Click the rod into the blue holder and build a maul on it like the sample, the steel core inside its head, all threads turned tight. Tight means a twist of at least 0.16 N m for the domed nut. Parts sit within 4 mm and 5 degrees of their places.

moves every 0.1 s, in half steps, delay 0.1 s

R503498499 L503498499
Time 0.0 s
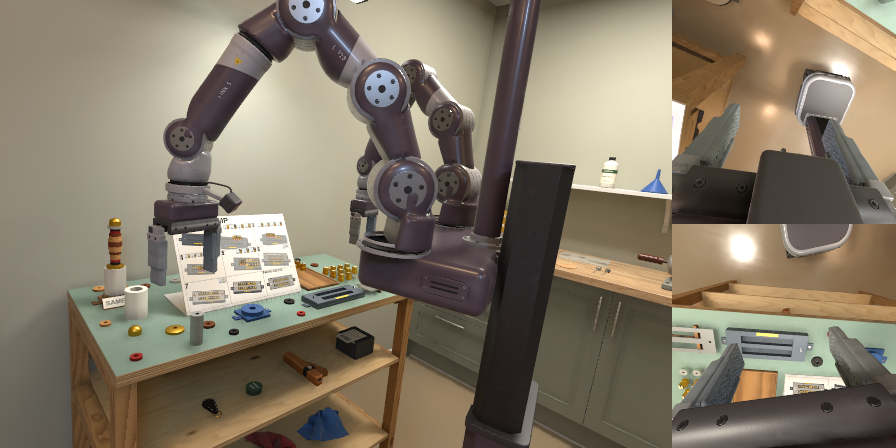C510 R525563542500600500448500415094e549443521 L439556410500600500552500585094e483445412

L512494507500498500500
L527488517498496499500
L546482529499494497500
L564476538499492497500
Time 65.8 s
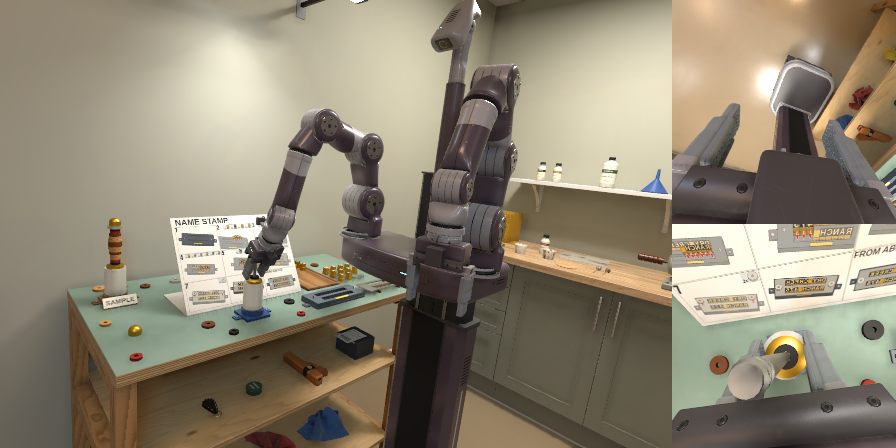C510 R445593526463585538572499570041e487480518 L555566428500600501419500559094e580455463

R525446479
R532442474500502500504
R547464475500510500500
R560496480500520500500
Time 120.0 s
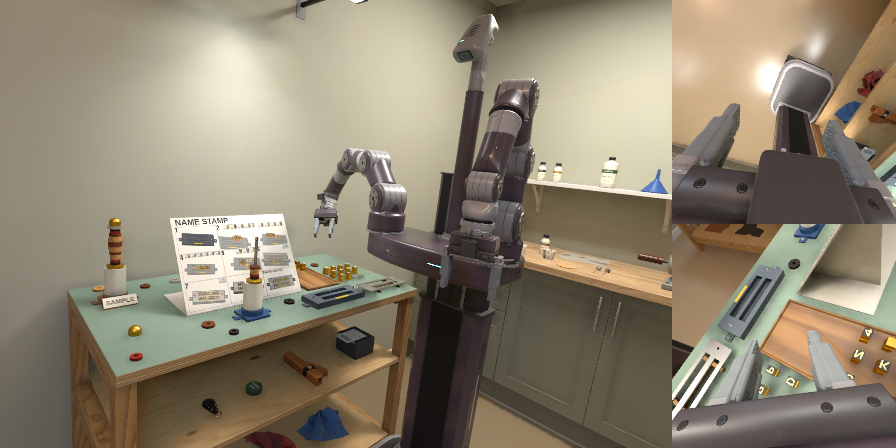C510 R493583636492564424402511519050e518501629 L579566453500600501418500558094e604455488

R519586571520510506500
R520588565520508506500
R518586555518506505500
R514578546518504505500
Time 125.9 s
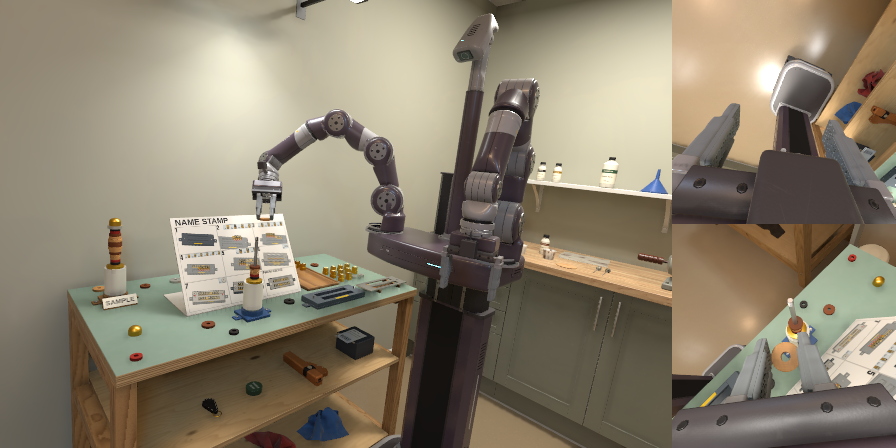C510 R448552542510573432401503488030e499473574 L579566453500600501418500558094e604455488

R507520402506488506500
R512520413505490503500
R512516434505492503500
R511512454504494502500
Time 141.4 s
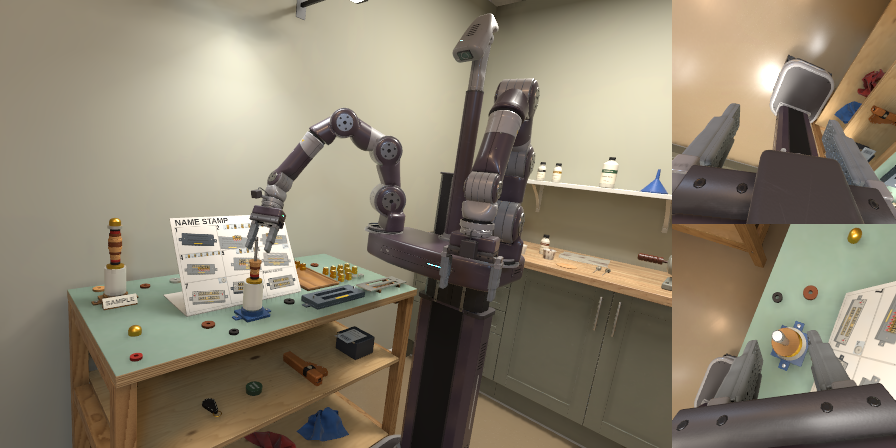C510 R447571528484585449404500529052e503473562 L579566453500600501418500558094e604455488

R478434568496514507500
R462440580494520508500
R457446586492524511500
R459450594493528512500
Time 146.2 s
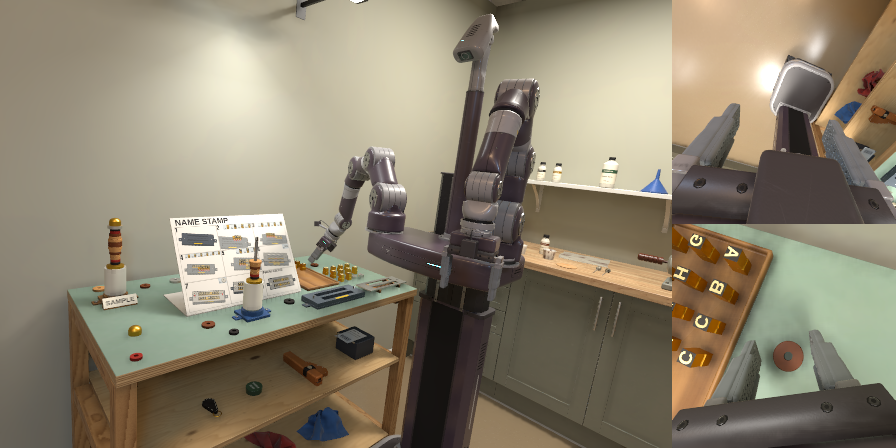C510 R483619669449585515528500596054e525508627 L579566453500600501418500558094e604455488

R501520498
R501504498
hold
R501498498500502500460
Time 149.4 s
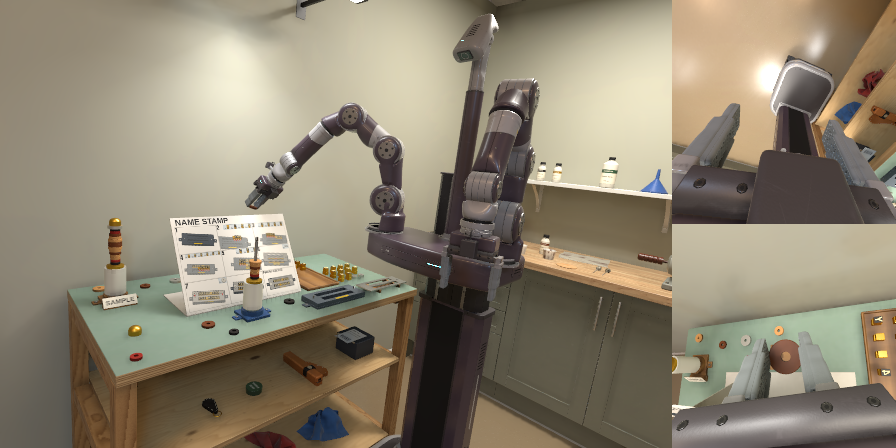C510 R422552606438573527561524576033e511466577 L579566453500600501418500558094e604455488

R488478394497498501500
R494484391498498499500
R501490392500496496500
R508496391499496493500
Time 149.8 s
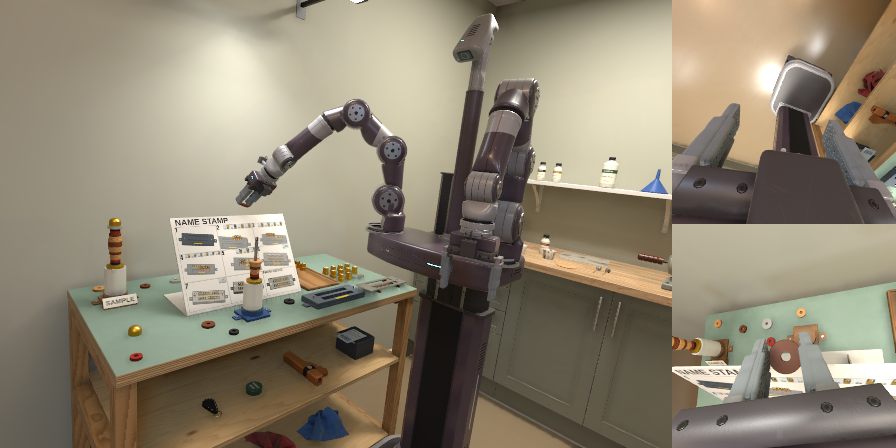C510 R420547583438574526561525576033e513464568 L579566453500600501418500558094e604455488

R515502390499494493500
R522506394502494492500
R530510396503494490500
R536514397502494488500
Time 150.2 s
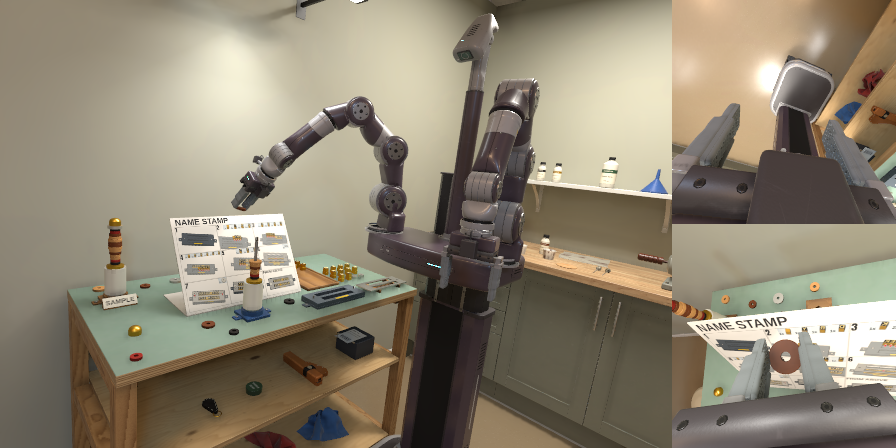C510 R423548560441577525559520578033e513464559 L579566453500600501418500558094e604455488

R544518399502492488500
R549520404505492487500
R557524410506492485500
R563526415507492486500
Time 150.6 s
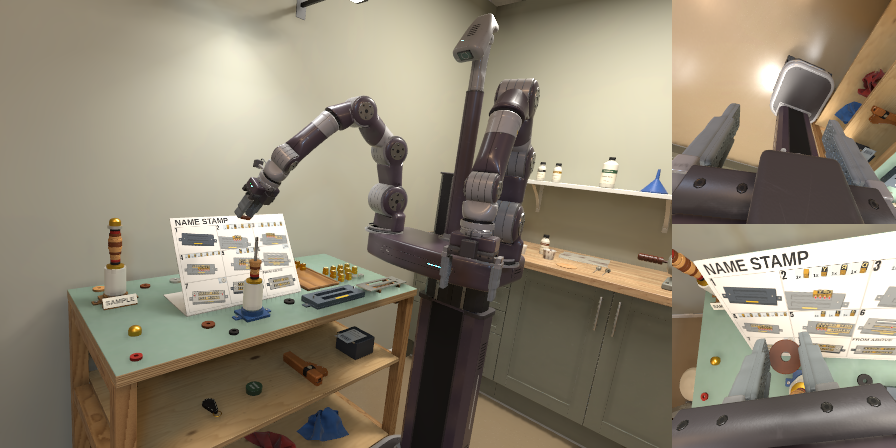C510 R433551538446581525557513581033e514464551 L579566453500600501418500558094e604455488

R563526427507492486500
R558524438507494486500
R548520455507496488500
R536514469505496491500
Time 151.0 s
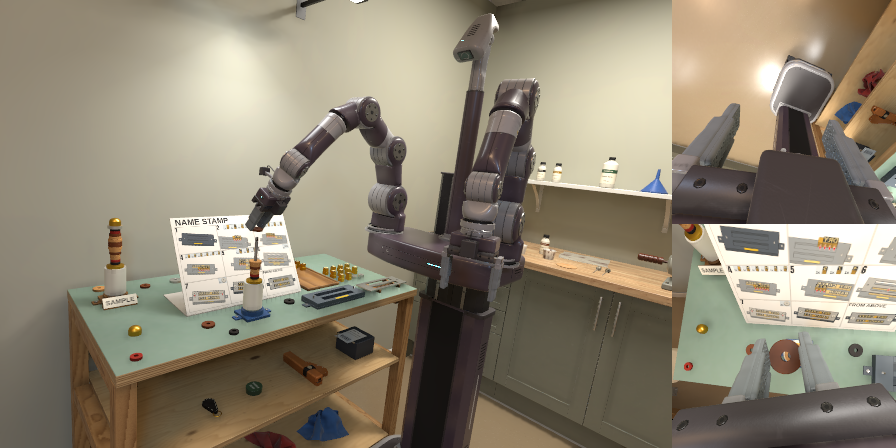C510 R445557523453584528554503584033e515466543 L579566452500600501418500558094e604455488

R519508485
hold
hold
hold
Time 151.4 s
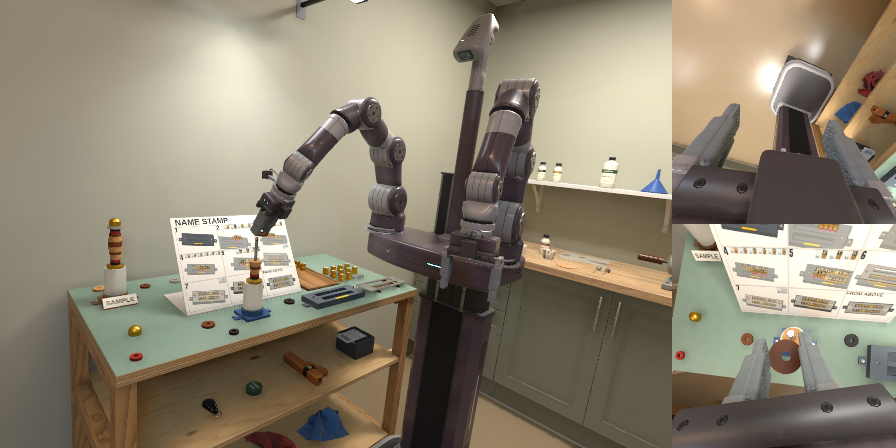C510 R449558520455585528553500585033e516466540 L579566452500600501418500558094e604455488

hold
hold
R503498504
hold
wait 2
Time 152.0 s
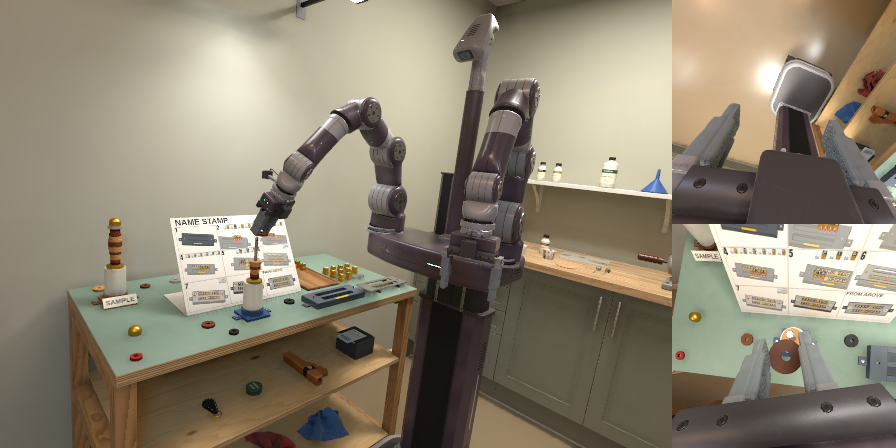C510 R449558521455585528553500585033e516466540 L579566452500600501418500558094e604455488

R491500513
R482500525
R480502526
R485502519
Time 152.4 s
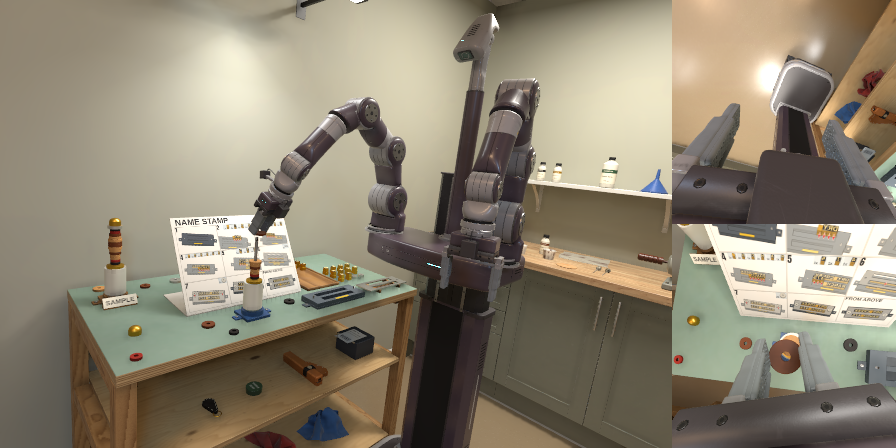C510 R446558524455585528553500585033e515466541 L579566452500600501418500558094e604455488

R492504511
R499504506
R501506503
R502508501
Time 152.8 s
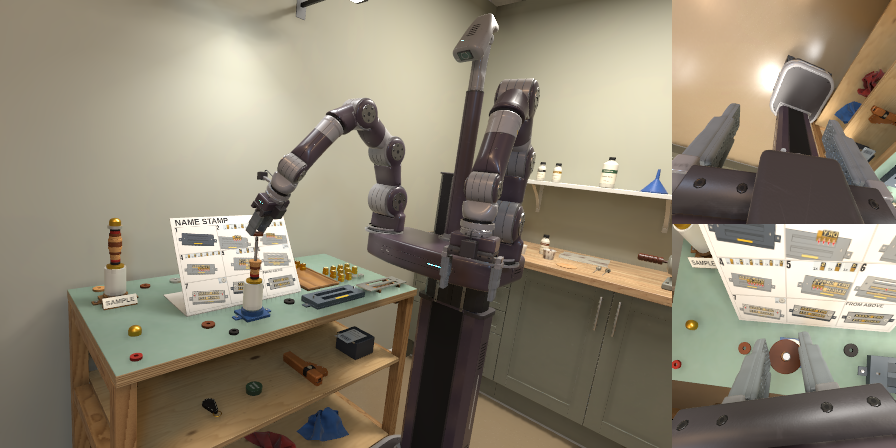C510 R444560526455585528553500585033e514467542 L579566452500600501418500558094e604455488

R502510501
R502510501
hold
hold
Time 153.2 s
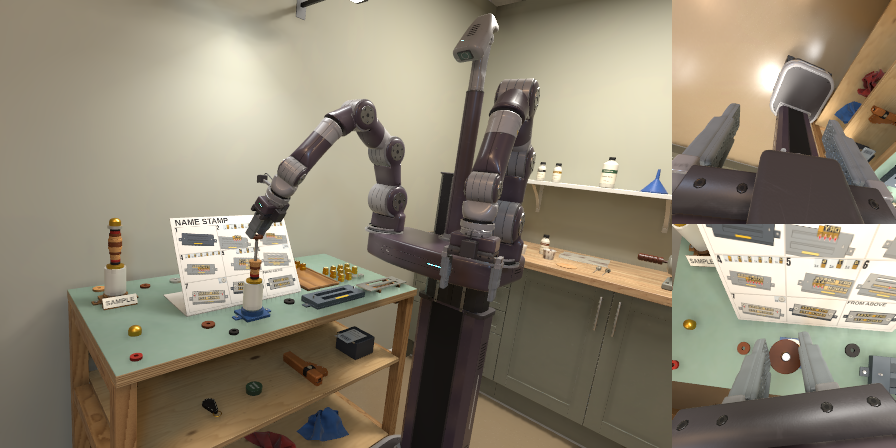C510 R444562526455585528553500585033e513468541 L579566452500600501418500558094e604455488

hold
R501524503
R501548503e485530490 Le500498500
R502562501
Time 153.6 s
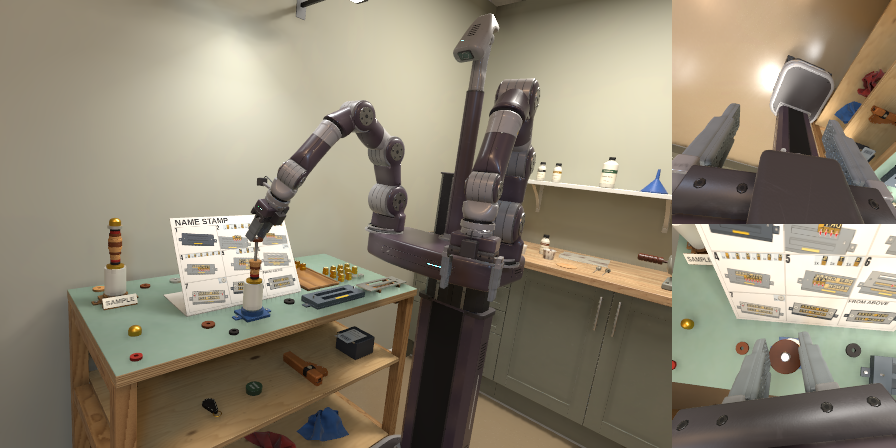C510 R444566526455585528553500585033e512469541 L579566453500600501418500558094e604455488

R502562501
R502550501
R501534503500500500518
R502516501
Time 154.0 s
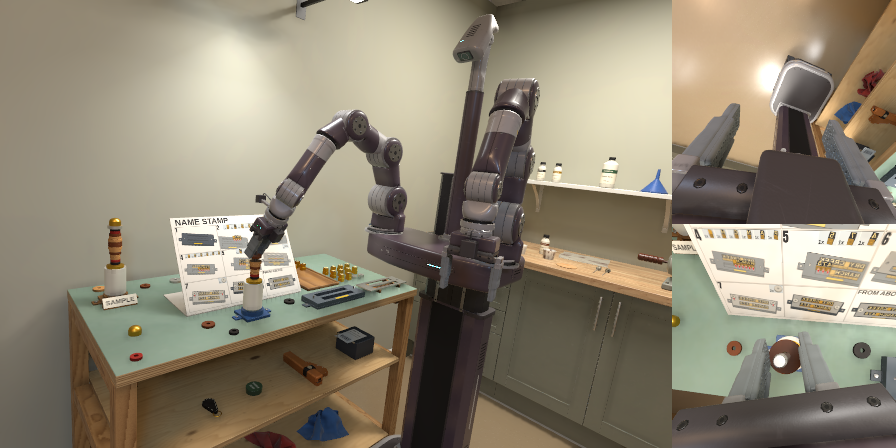C510 R444577526455585528553500585033e508476537 L579566452500600501418500558094e604455488

R502504501
hold
R504494500
R512478495
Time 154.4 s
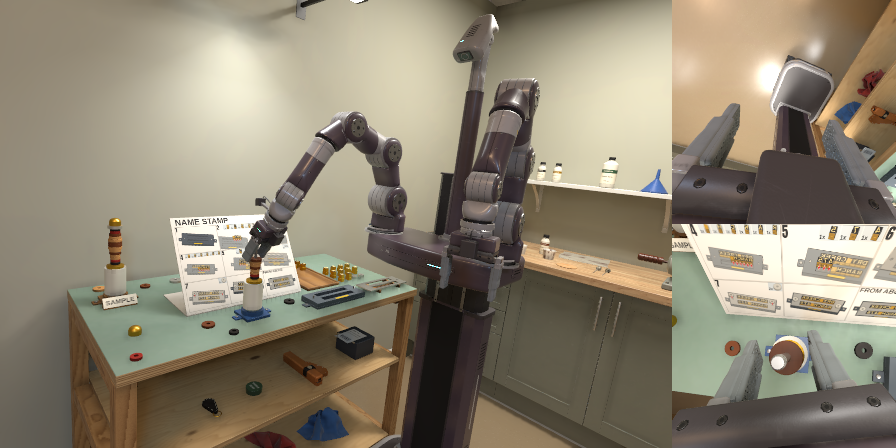C510 R444579526455585528553500585051e507477537 L579566452500600501418500558094e604455488

R522458489
R533440481
R539436473498500499504
R533470450494500494500
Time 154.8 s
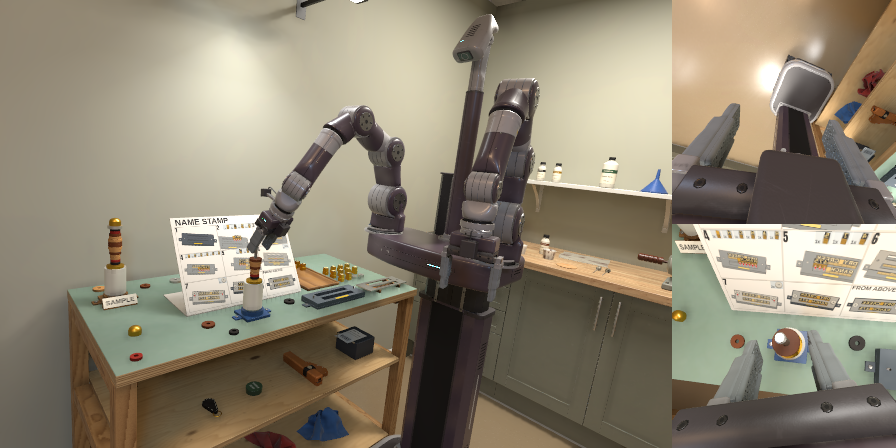C510 R449569522455585528553500585051e512473538 L579566453500600501418500558094e604455488

R520514427489500492500
R497550419491498491500
R474568425497494494500
R456578438501492498500
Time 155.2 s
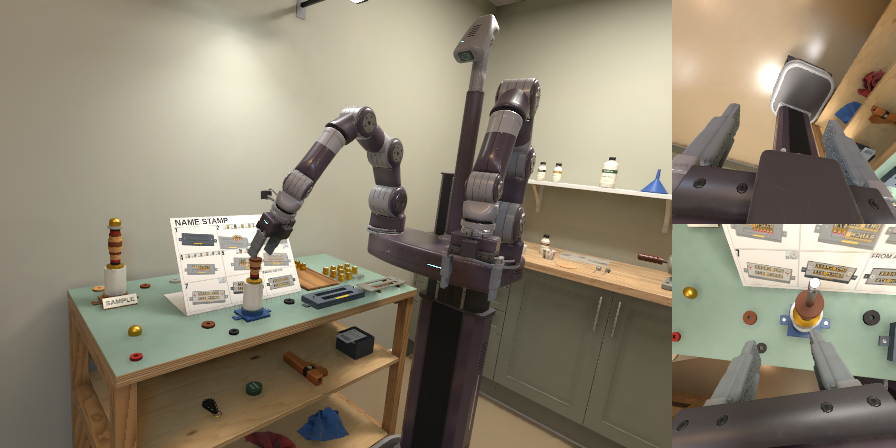C510 R451573508459588523552502585055e512474532 L579566453500600501418500558094e604455488

R444580452501492503500
R435580468504492505500
R430580483506494506500
R429580494505498507500
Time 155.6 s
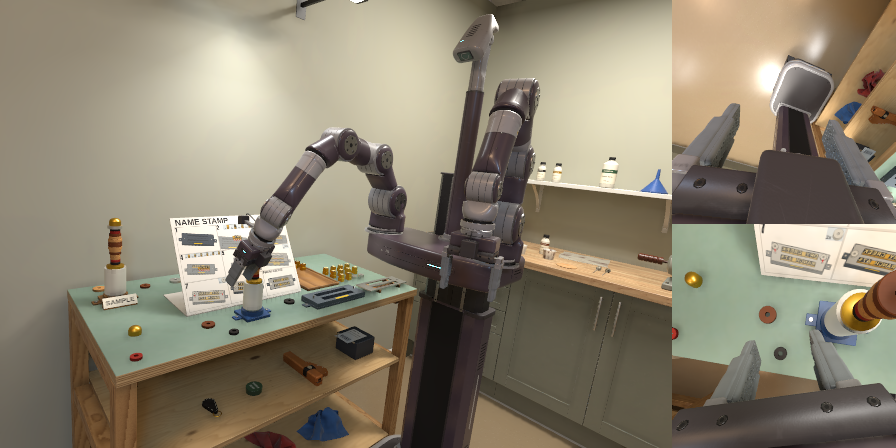C510 R439590498457587524548499588055e501490521 L579566452500600501418500558094e604455488

R430580504505500507500
R436574514502502505500
R445564518500504504500
R459552517498506504500
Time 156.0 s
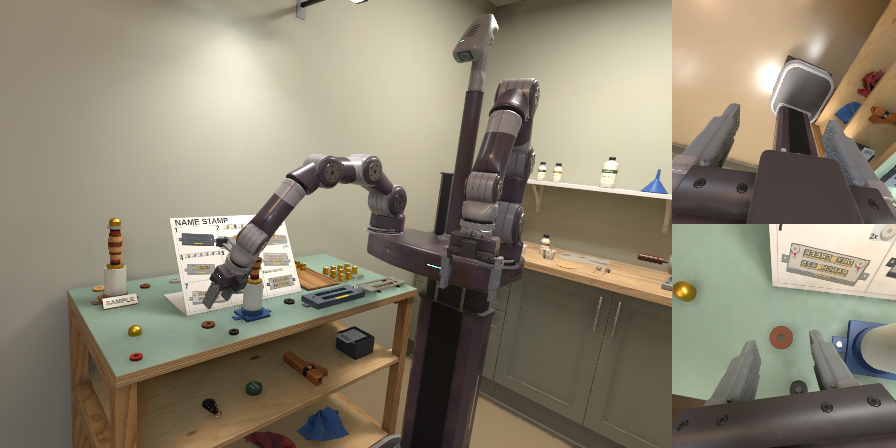C510 R425607500455585528549498587055e491510518 L579566452500600501418500558094e604455488

R472538515496506503500
R485520508496504503500
R495506504
hold
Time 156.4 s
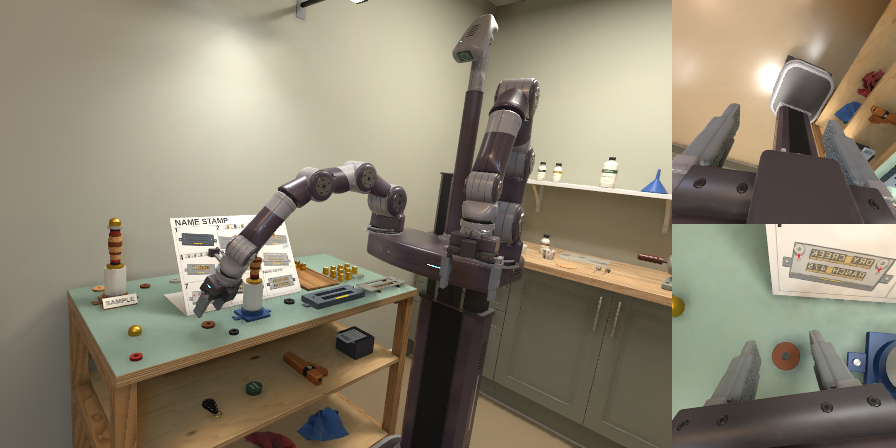C510 R419614502455585528553500585055e487519519 L579566453500600501418500558094e604455488

hold
R502516501
R501534498
R501540498
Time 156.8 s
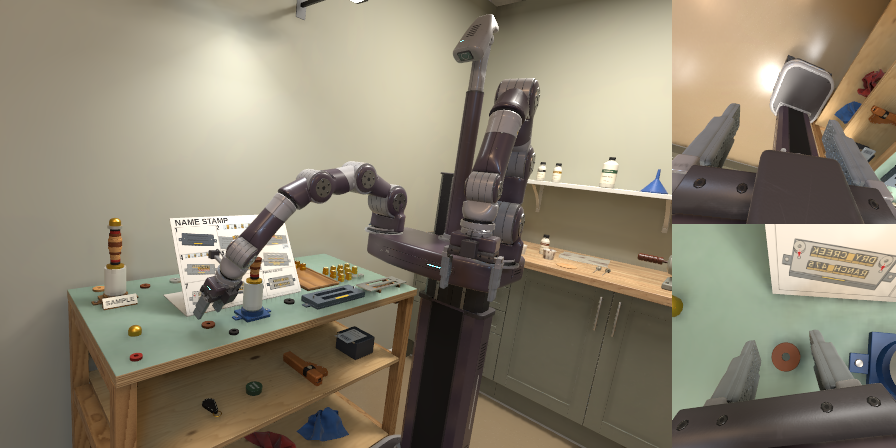C510 R419616502455585528552500585055e486521519 L579566453500600501418500558094e604455488

R501534498
R501520498
hold
hold
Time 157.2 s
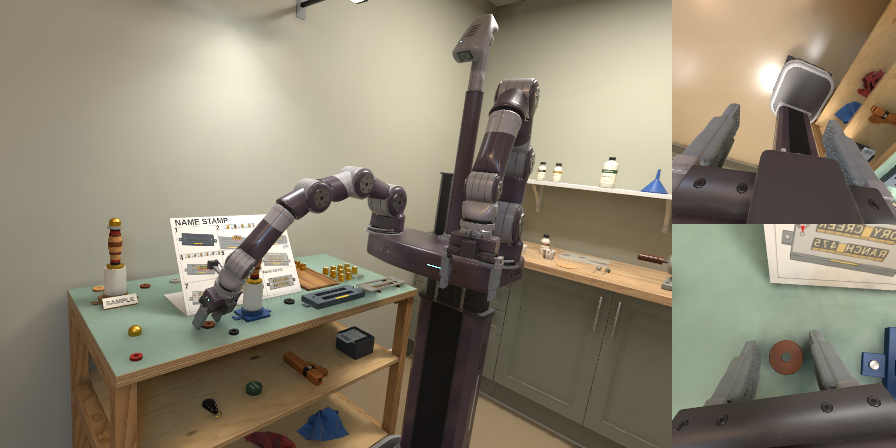C510 R419622501455585528552500585055e486527518 L579566452500600501418500558094e604455488

R504498502500500500460
R504498502500500500460
R502498501500500500460
R501498503500500500490
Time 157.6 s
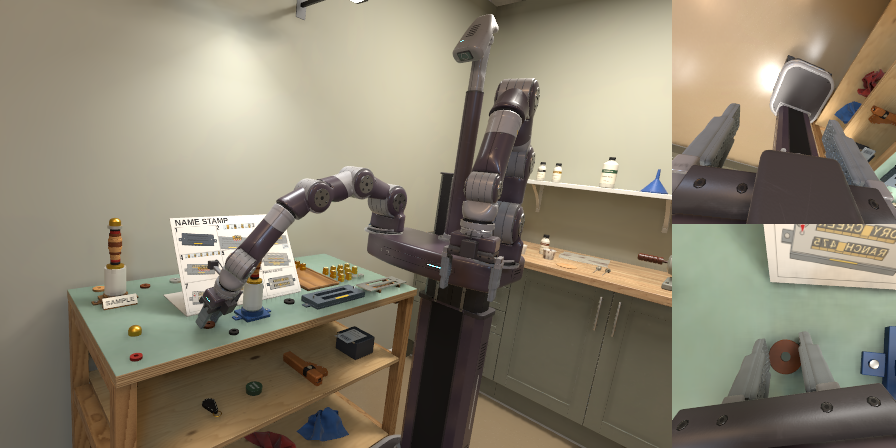C510 R419622501455585528552500585033e486527518 L579566452500600501418500558094e604455488

R501494503500500500490
R504476502500500500490
R504454500498500499500
R512432499494500499500
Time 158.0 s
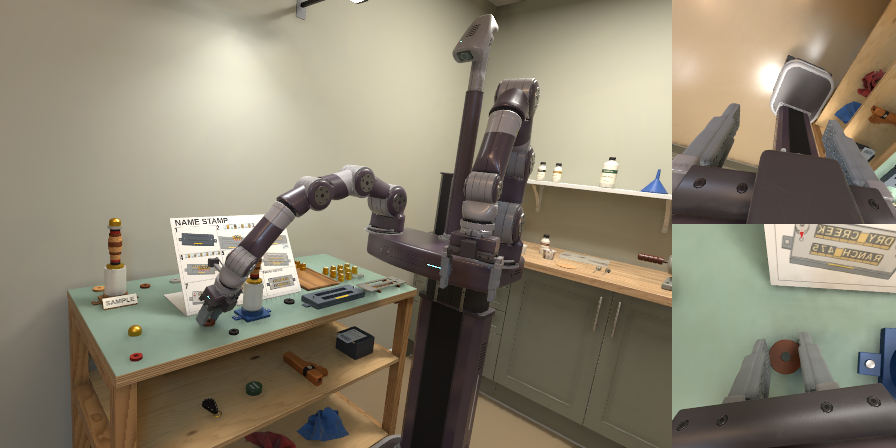C510 R419619501455585528552500585033e486526518 L579566452500600501418500558094e604455488

R515418501489502499500
R513402500488502501500
R509392500489500503500
R506386501492498507500
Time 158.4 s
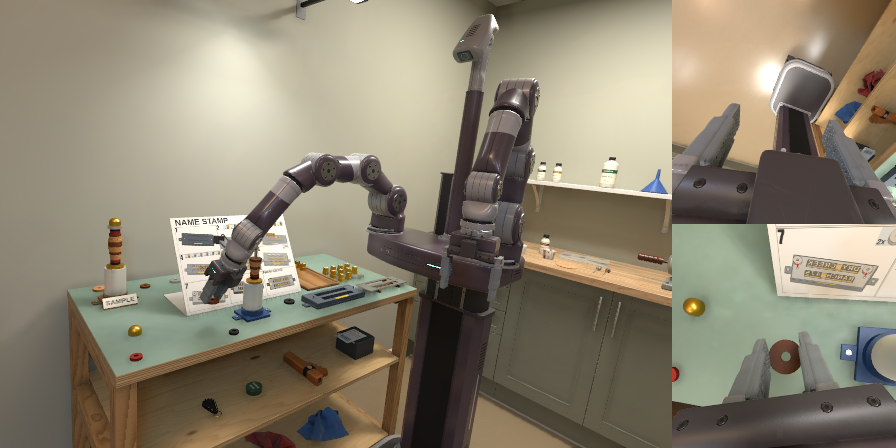C510 R422601501454586521552507585033e489509521 L579566453500600501418500558094e604455488

R508388506494498508500
R512388511495498509500
R518388517497498510500
R528394524501498507500
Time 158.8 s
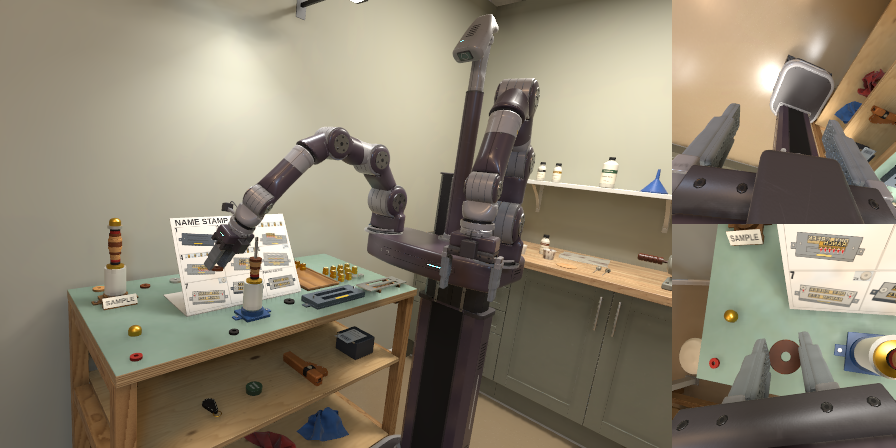C510 R423578502448584516550515585033e496490527 L579566452501600501418500558094e604455488

R540402532502498505500
R557418546506500501500
R572440556512504495500
R578468557515506490500
